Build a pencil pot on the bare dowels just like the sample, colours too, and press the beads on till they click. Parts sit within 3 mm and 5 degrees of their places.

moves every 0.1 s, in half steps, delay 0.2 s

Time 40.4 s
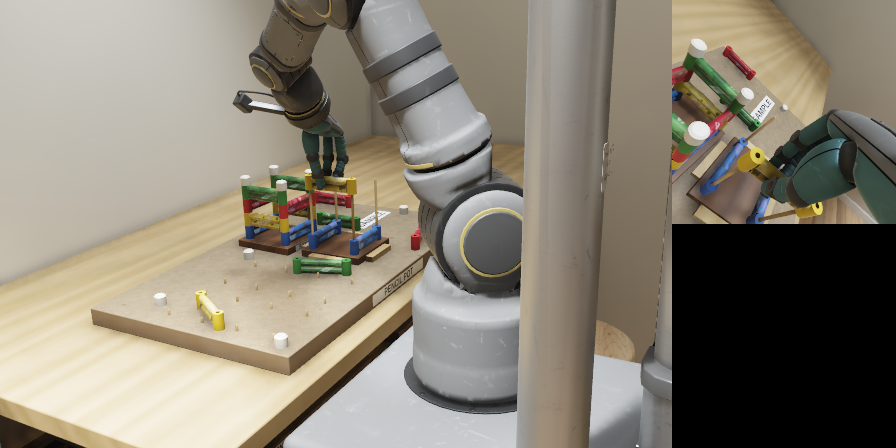C519 R492573523498600503557499582007t511527605i518546605m503548604e502501428

R500558500e477514510
R500564500e472516514
R500564500
R500560500
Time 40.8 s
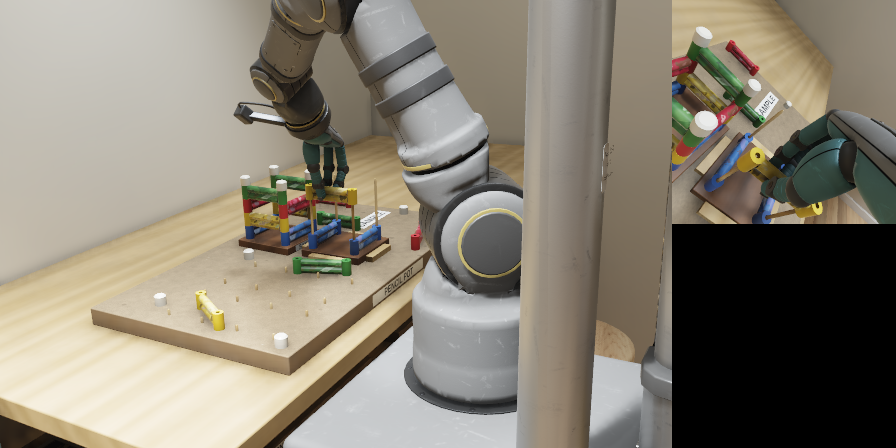C519 R492578523498600503557499582007t511527605i518546605m503548604e500502429

R498546501
R500532503
R498516501
hold
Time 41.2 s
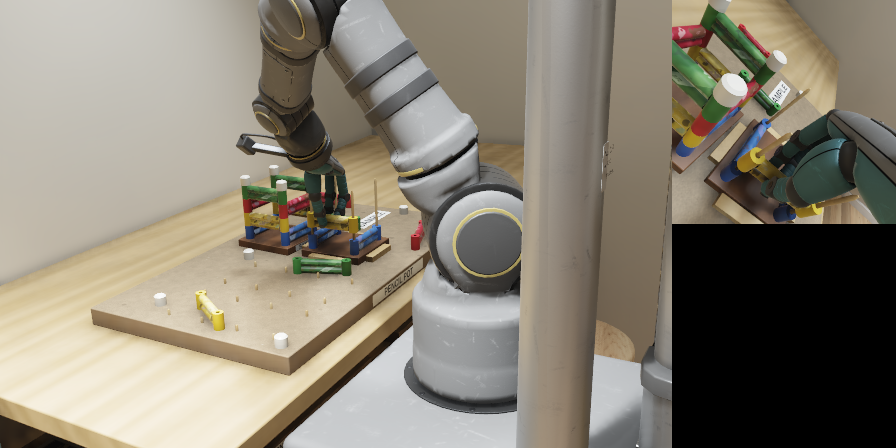C519 R492589523499600503557499582007t511527605i518546605m503548604e495505431

hold
hold
Rt500503499i500496499m500501501
Rt500501500i500499500m500500501
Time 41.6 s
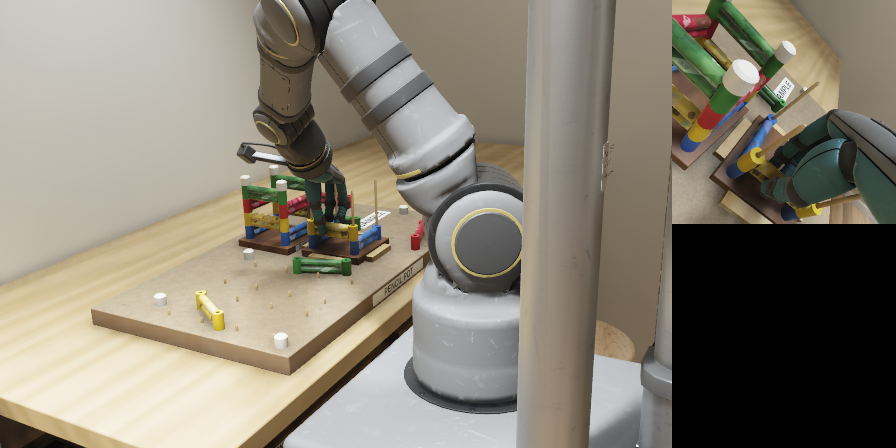C519 R492591523498600503557499582009t511527606i518547605m503549605e494506432

Rt500499500i500501500m500501500
Rt500499500i500501500m500501499
Rt500498500i500502500m500502499
Rt500498500i500503500m500503500
Rt500495499i500506499m500506500
Rt501495499i500508500m500507501
hold
Rt501499499
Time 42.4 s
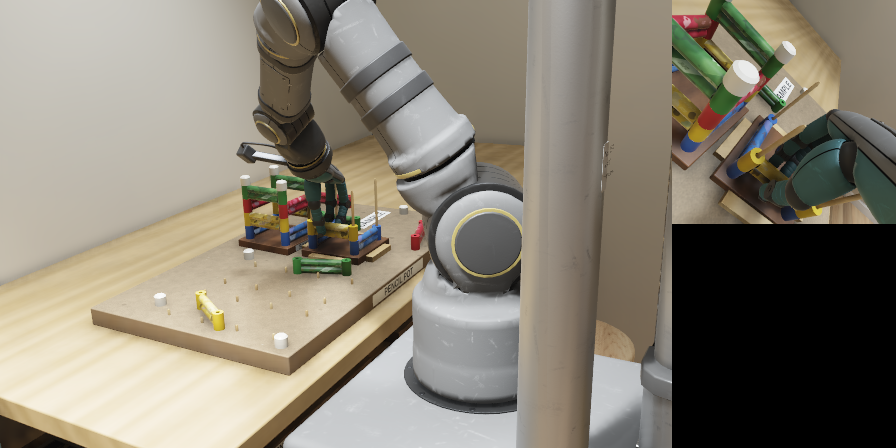C519 R491591523498600503557499582015t511524606i518550605m503552605e494506432

Rt501500500
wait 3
R501474502t500501500
R497448497501502502500
R482434470508510515500e548468461
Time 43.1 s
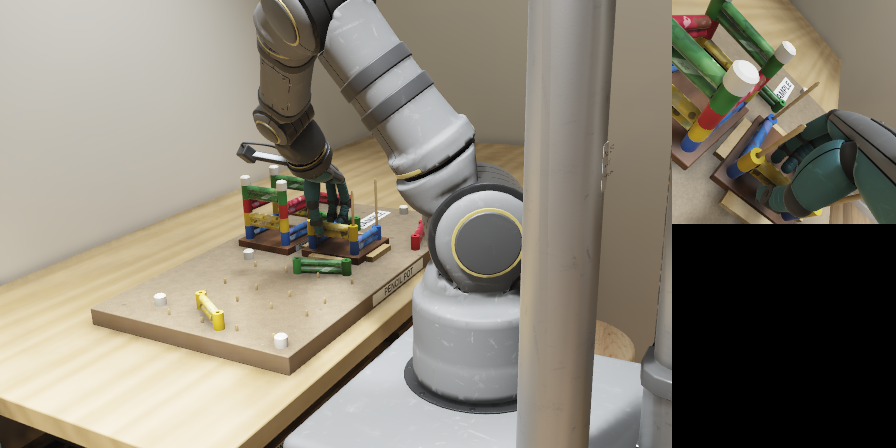C519 R491591523498600503557499582024t513520605i518557605m503557605e494506432

R463442439514518528500e561464439
R446460411516526536500
R436476397516528536500
R429488389515528532500
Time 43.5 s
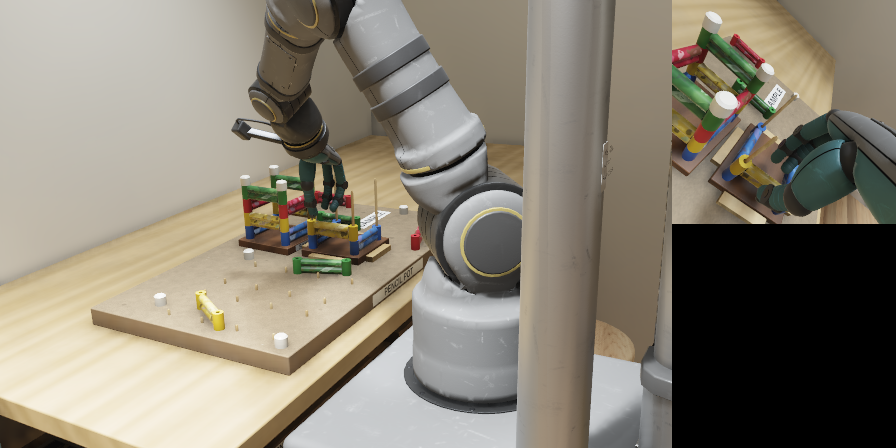C519 R489582519492599507560499580023t513521605i518557605m503557605e500502426

R425492387511528528500
R424494386507526520500
R422496387502526517500
R424500389496526514500
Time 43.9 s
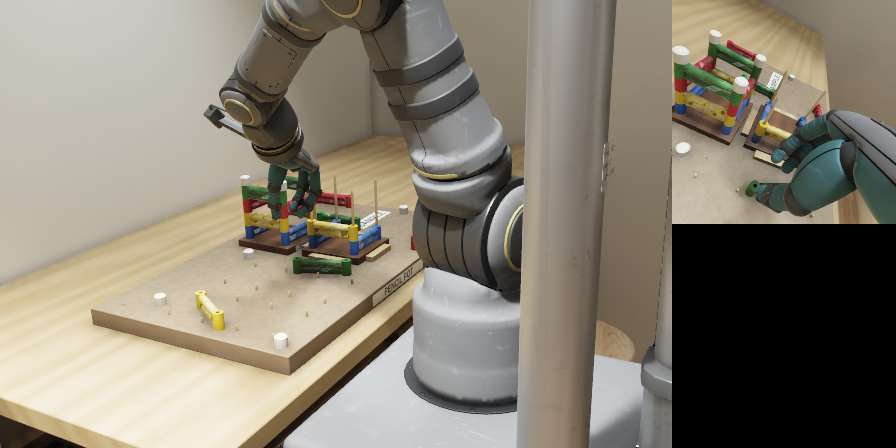C519 R478578504476595518571505570023t513521605i518557605m503557605e506500410

R426504395491526511500
R436506412488524508500
R451510432486522505500e488508495
R467510457487516503500
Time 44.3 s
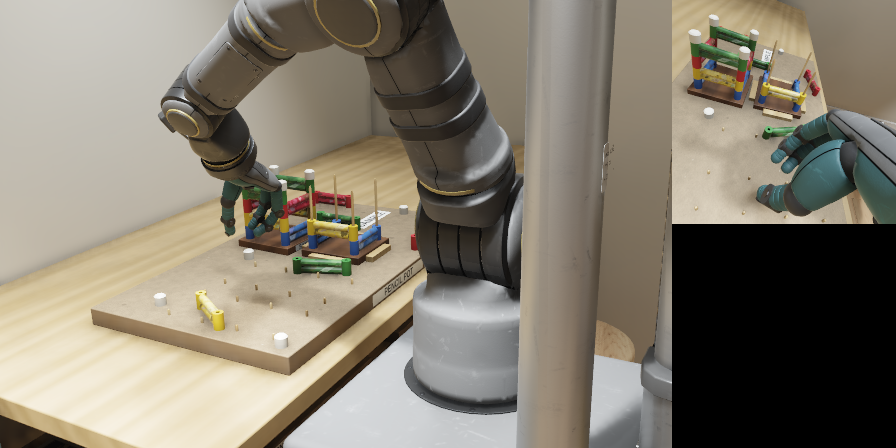C519 R464578483469592524582513556023t513521605i518557605m503557605e505504399

R480510475
R491508489496504501500
R496504495
hold
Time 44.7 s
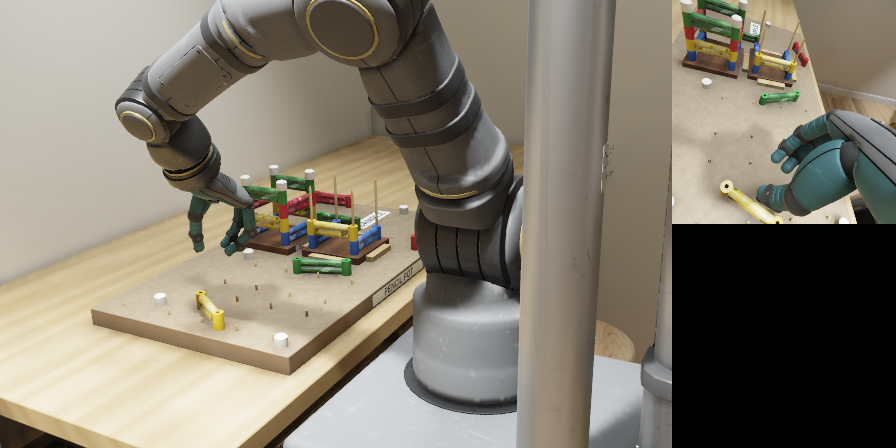C519 R457579474469593522587518547023t513521605i518557605m503557605e503505398

hold
hold
R495506504493500492500
R491514508487500482500
R482534513478500469500
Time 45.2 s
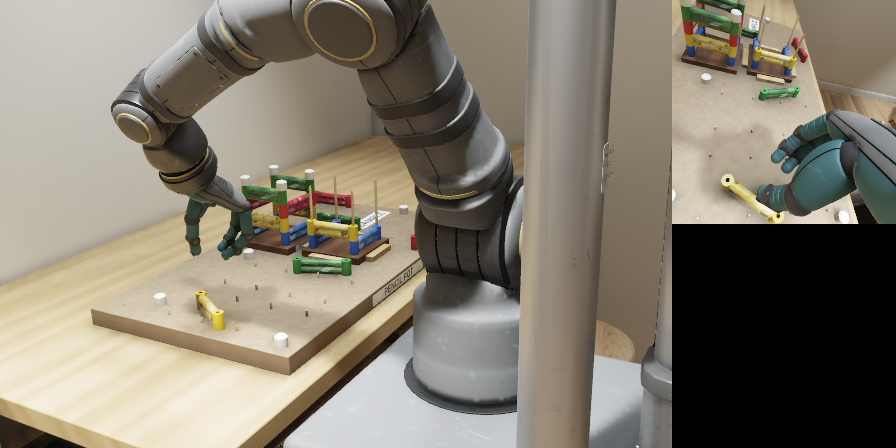C519 R457580473469593521587519546023t513521605i518557605m503557605e503506398

R479554516473500460500
R479572516472500458500
R484578512474500464500
R491568508483500478500
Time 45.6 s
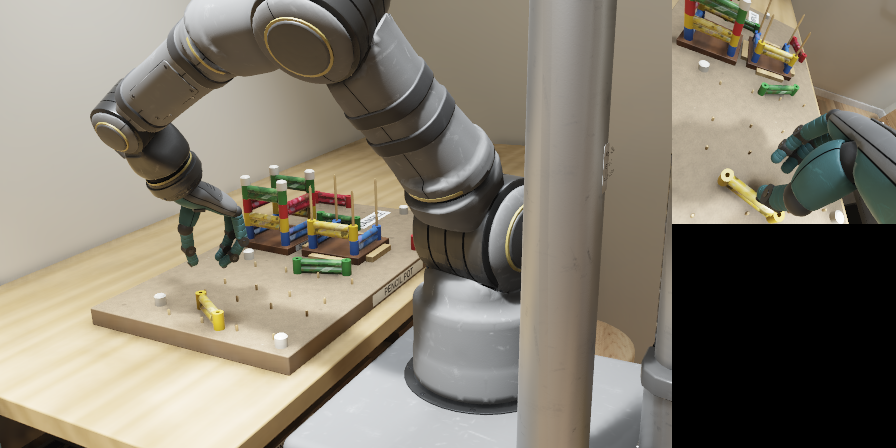C519 R455585474483598512589510544023t513521605i518557605m503557605e493510403

R497550503491500489500
R501532502
R501520502
hold
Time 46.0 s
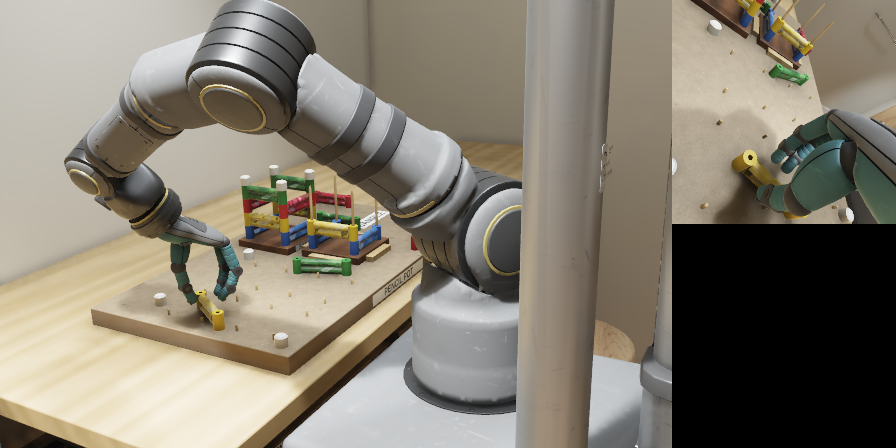C519 R453596475500600500590500543023t513521605i518557605m503557605e480520408

hold
hold
hold
Rt501508500i500496500m500495501
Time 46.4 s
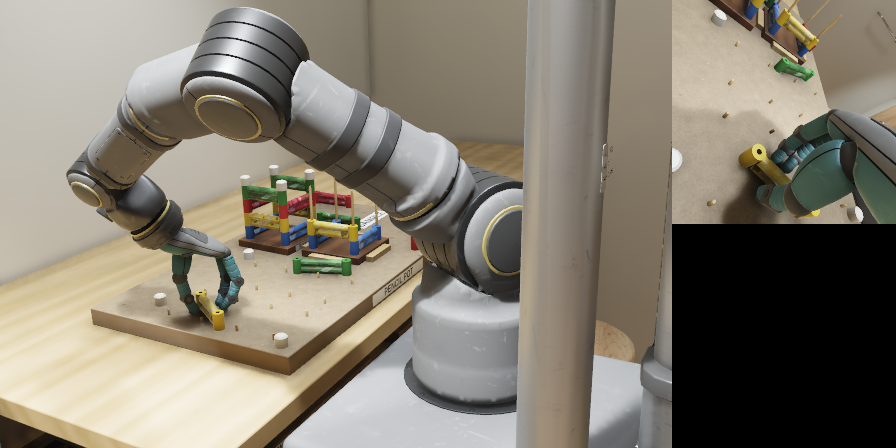C519 R453599475500600499590500543023t513521605i518557605m503557605e479521408

hold
Rt501508500i500496500m500495500
Ri500496500m500495499
Ri500496500
Ri500496500
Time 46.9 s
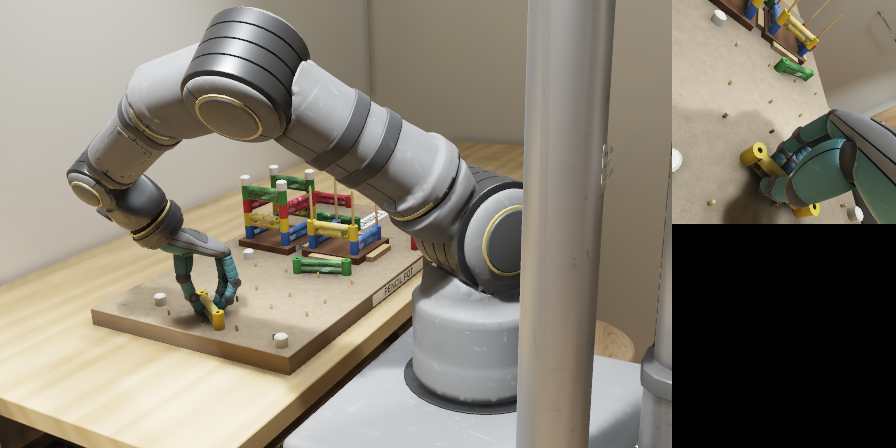C519 R453599475500600499590500543011t514529605i518553605m503552606e479521408

Rt499503499i499496500m501497499
Rt499504499i499496500m501496499
Ri499495499m501495498
Rt499505498i499493498
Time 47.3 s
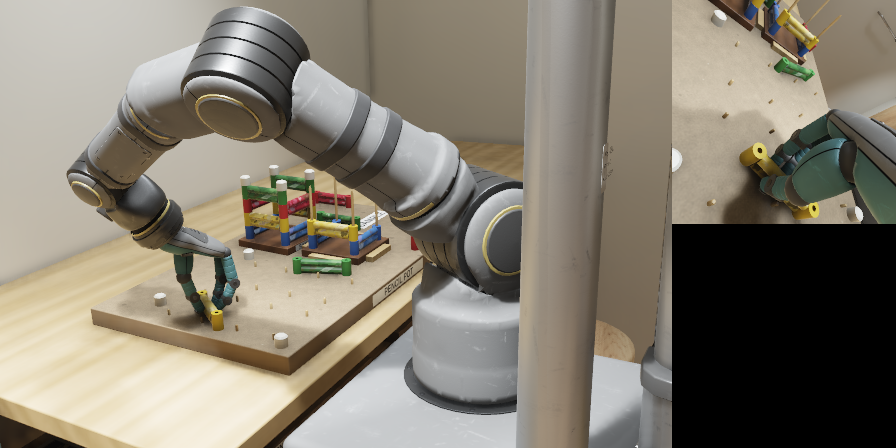C519 R453599475500600499590500543008t513529605i518550606m504550606e479521408

hold
Rt499507498i500496498m499497498
hold
R500496500e504494505
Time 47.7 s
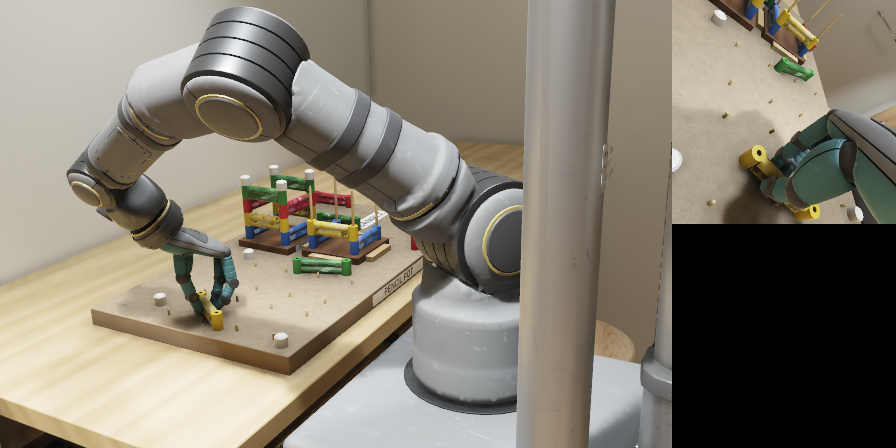C519 R453599475500600499590500543008t513528605i517548606m504548605e479521408

R501472504e512484505
R505442509500498500500e522472504
R521412530500492500500e535458507
R536400551500486500500e543450513
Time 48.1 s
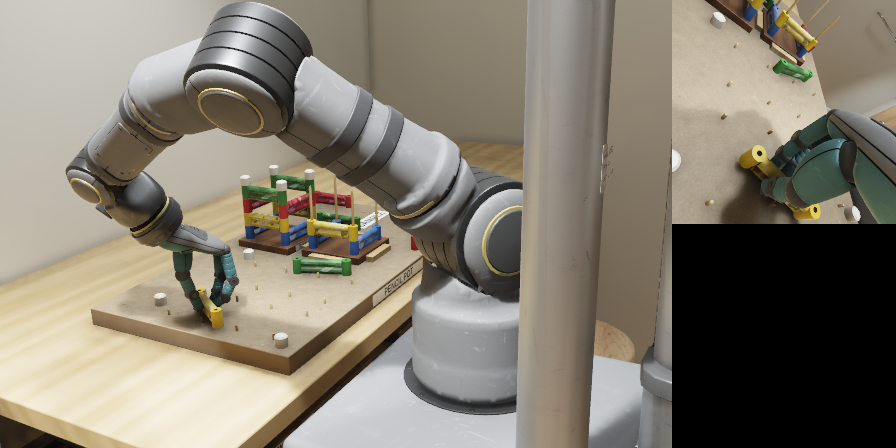C519 R453597475500600499590500543007t512528605i517548605m503548605e480520409

R555406574500480500500e547448523
R566420591500476500500e546452529
R576436601500474500500e543460534
R578448607502474499500e539466538
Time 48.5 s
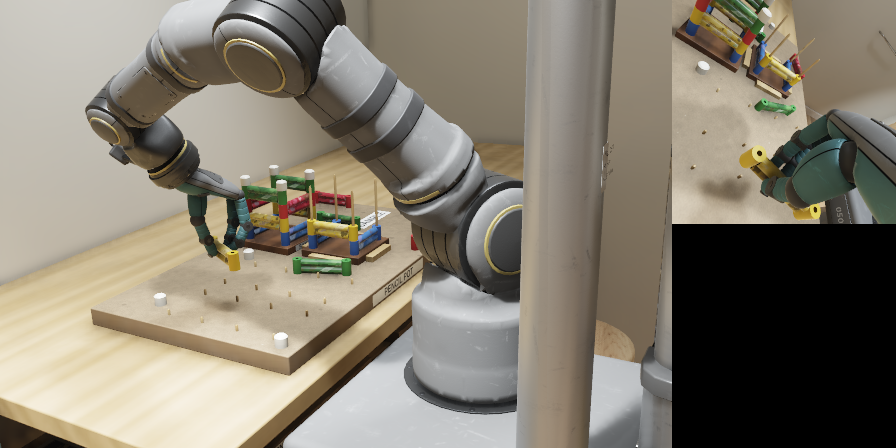C519 R458583482500600500587501549007t512528605i517548605m503548605e486512411

R581458610502474499500
R582466612502476499500
R583472613500476500500
R583478613500476500500e520488557
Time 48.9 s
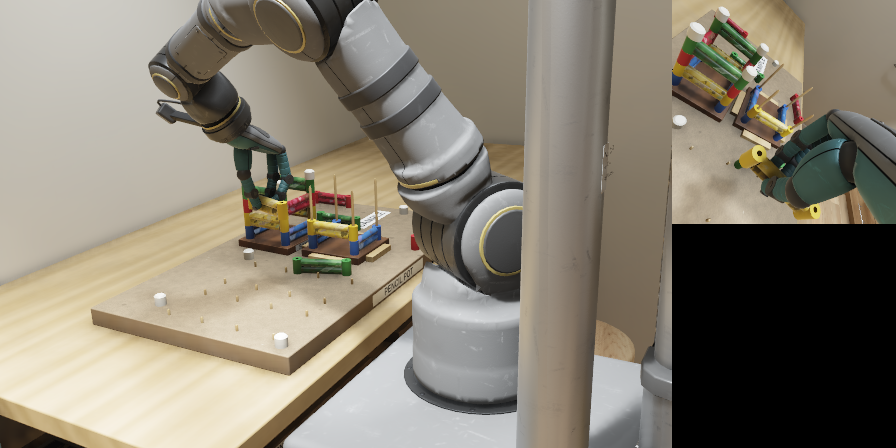C519 R471573499500600499578500562007t512528605i517548605m503548605e493506417

R583484616501474502500e522490561
R585490615503472500500e519494564
R578496607503472500500
R568502595503472500500e503508555
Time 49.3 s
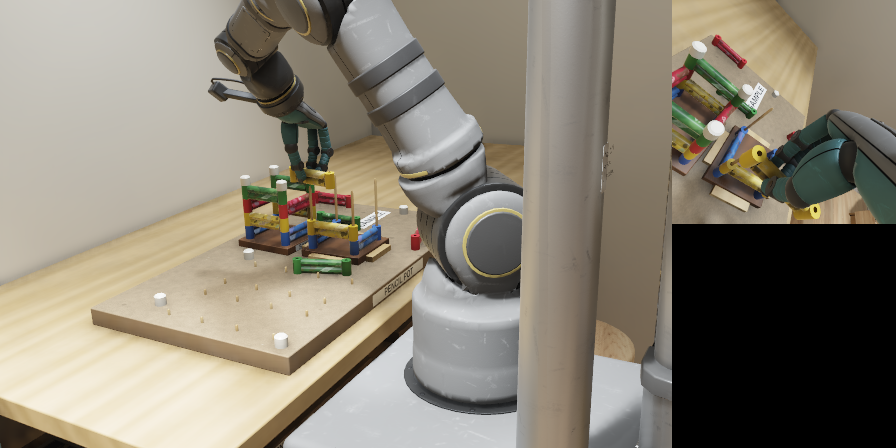C519 R487569521500600499567501574007t512528605i517548605m503548605e497504427

R551506573501476502500e499510544
R532510549501482502500e495510528
R518510527500490500500e493508517
R509510513502494499500e491506508
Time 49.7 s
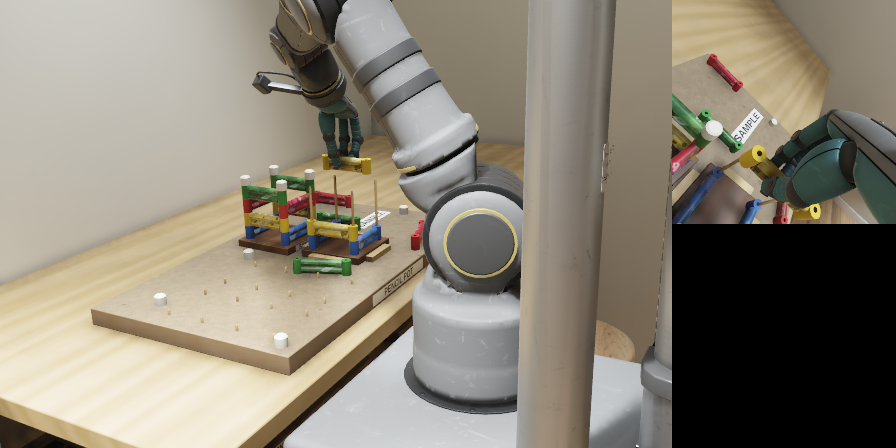C519 R498569535500600499556501583007t512528605i517548605m503548605e498504436

Re493504504
hold
hold
R501504502495500504500e498504507
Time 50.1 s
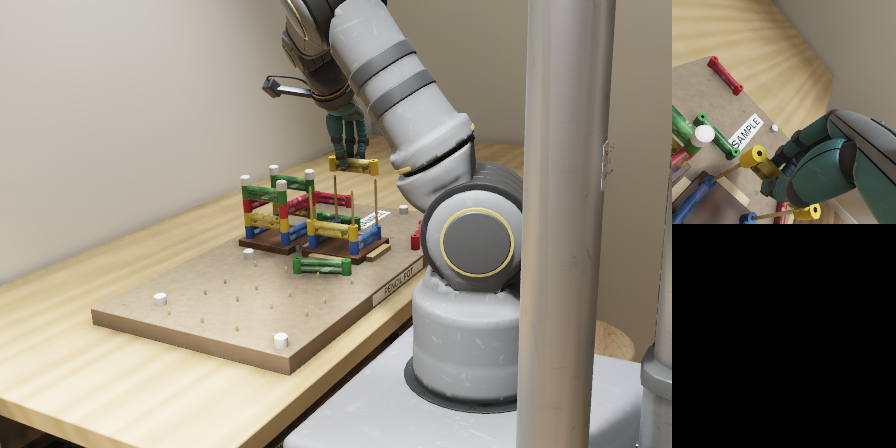C519 R501570538500600500552500586007t512528605i517548605m503548605e497505439

R503508503491498508500e498506513
R501508504
R500506503
R500506500
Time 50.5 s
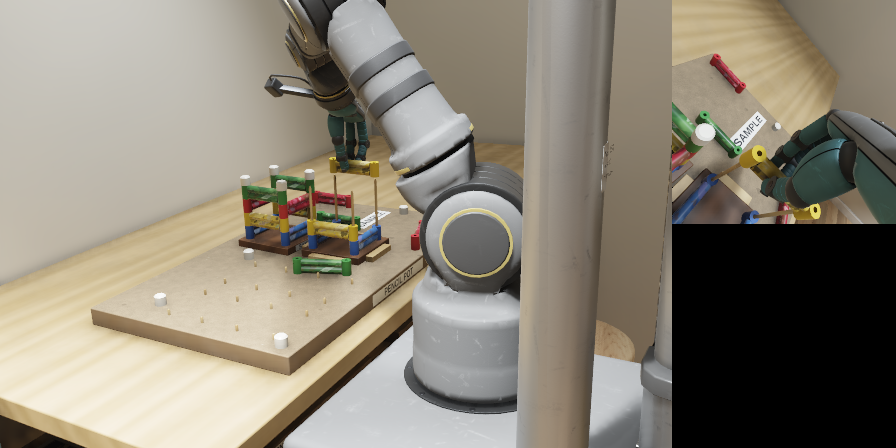C519 R501571538498600497551504586007t512528605i517548605m503548605e497506439

R500506500
R500508500
R498510501
hold
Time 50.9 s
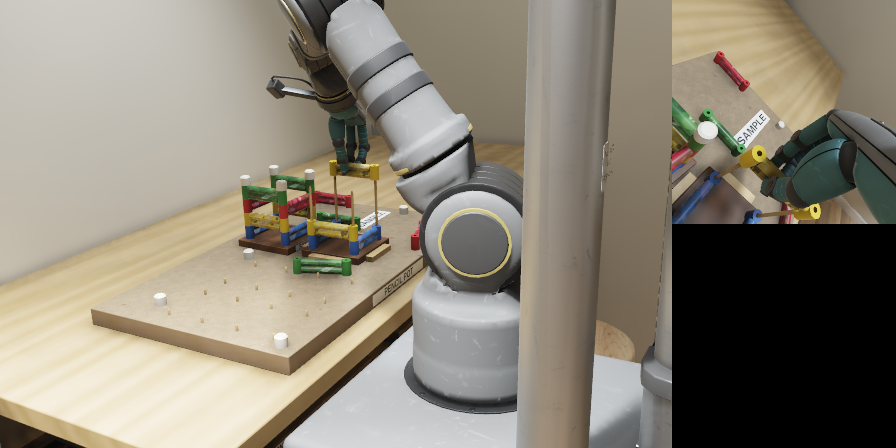C519 R501572539497600496551505586007t512528605i517548605m503548605e496506440

hold
hold
R500500500
hold
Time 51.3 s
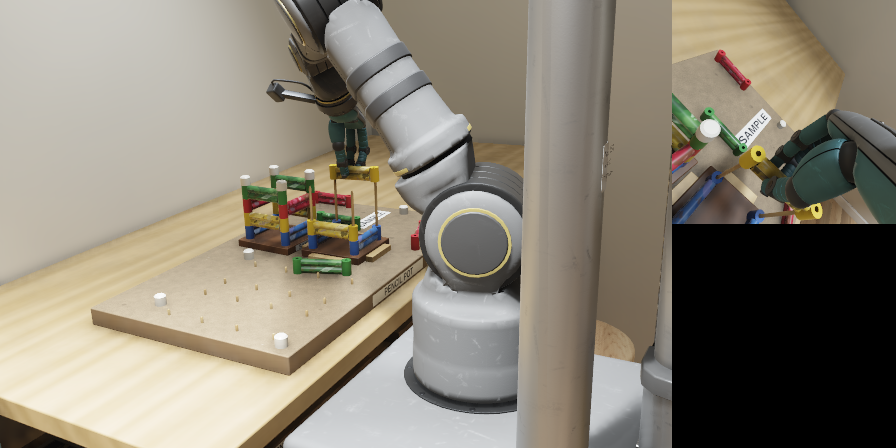C519 R501574539497600496551505586007t512528605i517548605m503548604e496507440

R500504500
R500518500e490508504
R500536500e478516506
R498554501e470524508
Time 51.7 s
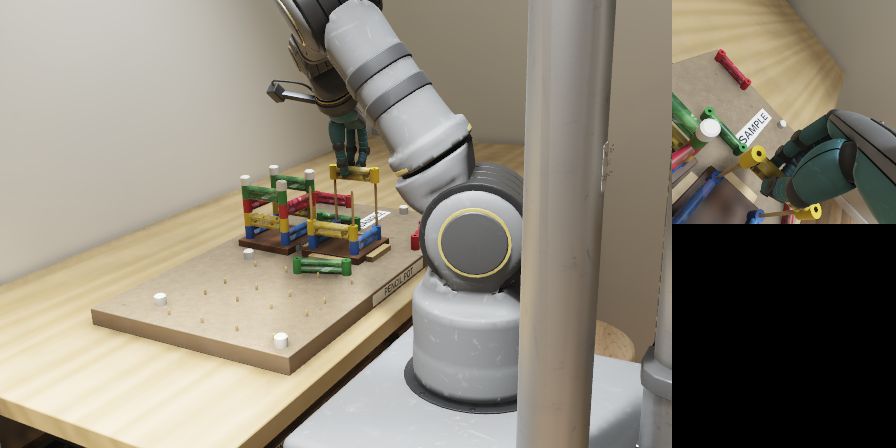C519 R501574539497600496551505586007t512528605i517548605m503548604e496507440

R498564501e464530510
R498566501e464534510
R501560502e467532511
R500546500e474526507
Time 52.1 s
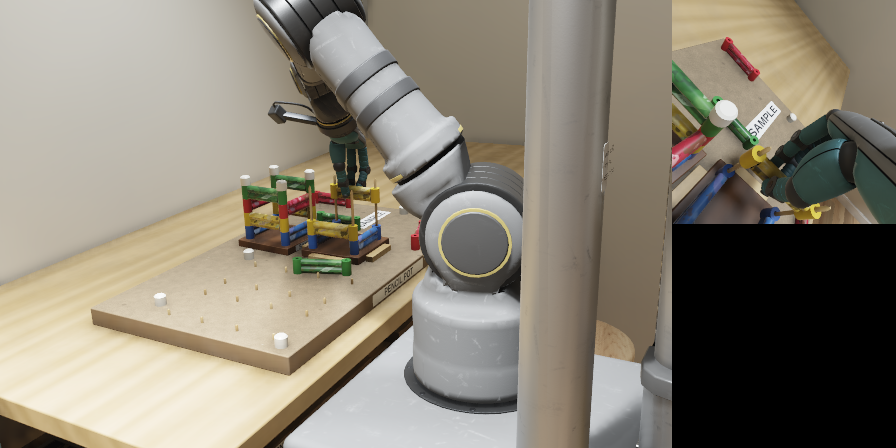C519 R501581539497600496551505586007t512528605i517548605m503548605e492510442

R500530500e481518506
R500516500e490512504
hold
hold
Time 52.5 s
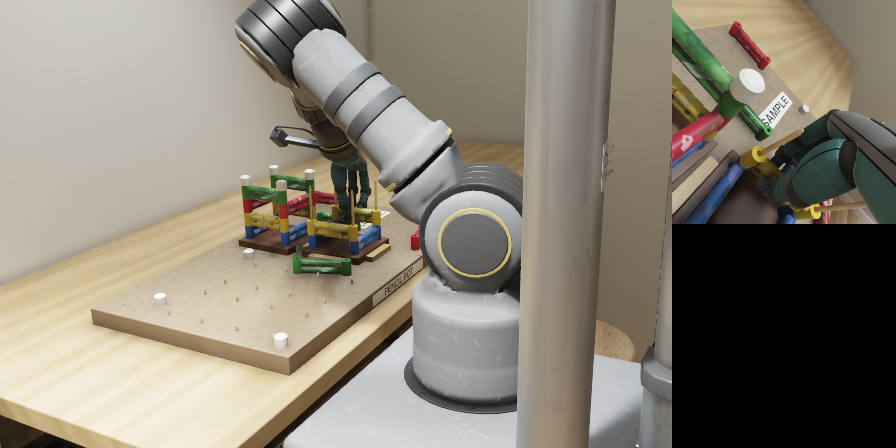C519 R501591539497600496551505586007t512528605i517548605m503548605e487515443

hold
Rt500502500i501500500m500501501
Rt500501500i501500500m500501500
Rt500499500i500501500
Ri499501500
Rt500498500i499502500m500502500
Rt500498500i500502500m500503500
Rt500495500i500506500m500506500
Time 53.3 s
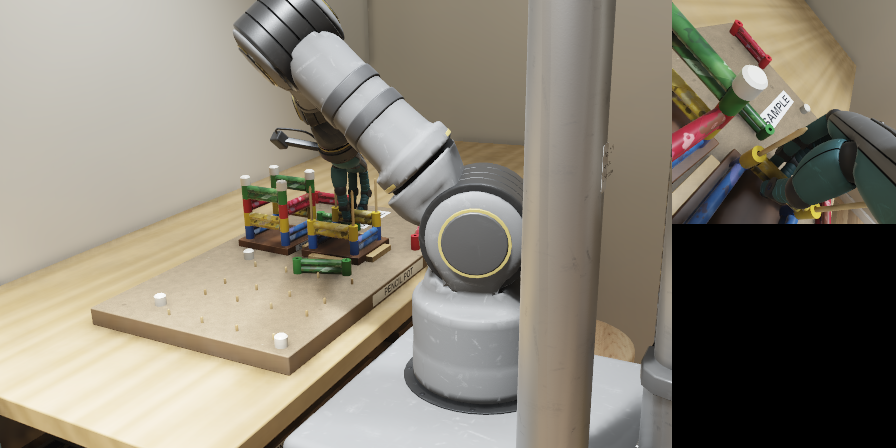C519 R501591539497600496551505586010t512527605i518549605m503549605e486516443

Rt501494499i500507500m500506500
Rt501496499
hold
Rm501502501
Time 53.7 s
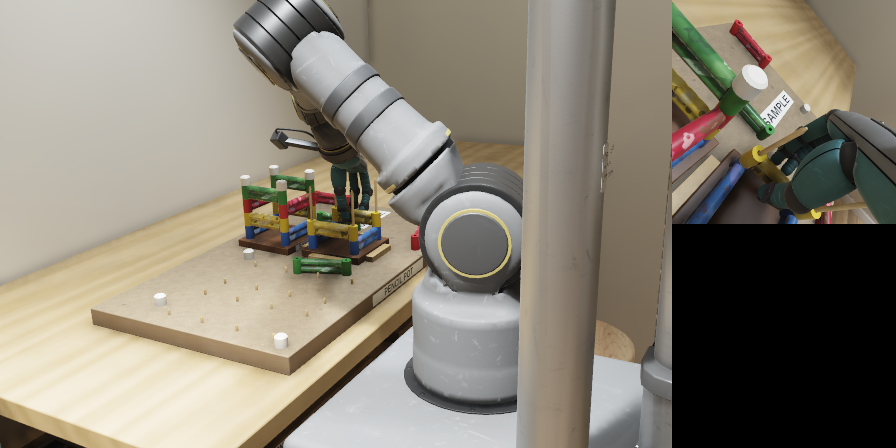C519 R501591539497600496551505586021t512522605i517556605m503555605e486516443

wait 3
R500480500
R500456500
R500424500
R500402500
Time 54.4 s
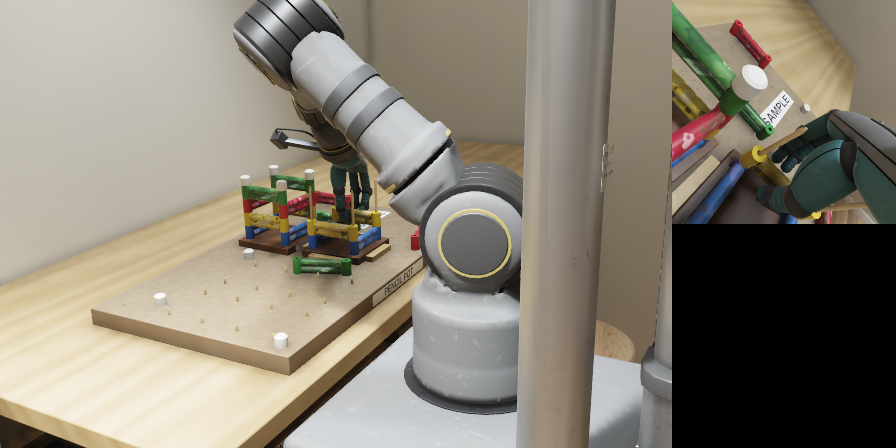C519 R501591539497600496551505586024t512521604i517558605m504558606e486515443

R498388501
R501386502
R501394502
R501406502
